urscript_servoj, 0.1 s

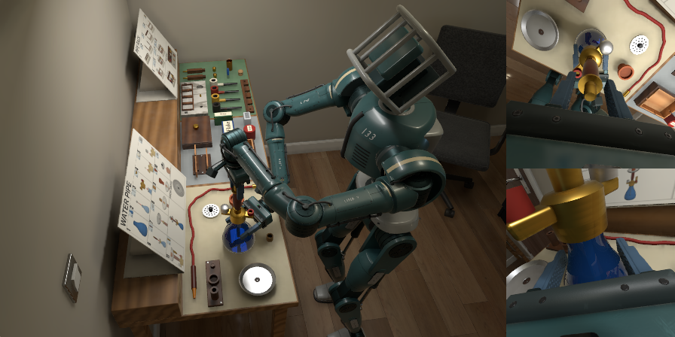R joints 64 18 -122 90 -41 -61 -55, 507 32 94, 86 49 -17, 49 -87 1, 76. L joints 88 14 -81 79 87 -99 -99, 498 26 283, -1 0 -100, 29 -96 0, 45. Torso joints 481. Base. Camera 563 926 1291, -9 -70 -71, -99 13 0
servoj([1.1109, 0.3079, -2.1250, 1.5756, -0.7111, -1.0585, -0.9581]) # right
rq_move(79) # right
servoj([1.5376, 0.2450, -1.4092, 1.3758, 1.5187, -1.7206, -1.7210]) # left
rq_move(151) # left
set_torso([0.481])
set_base([0.000, 0.000, 0.0000])

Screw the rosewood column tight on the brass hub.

servoj([1.1096, 0.3059, -2.1284, 1.5686, -0.6982, -1.0446, -0.9578]) # right
rq_move(98) # right
servoj([1.5513, 0.2394, -1.4254, 1.3647, 1.5312, -1.7169, -1.4885]) # left
set_torso([0.479])
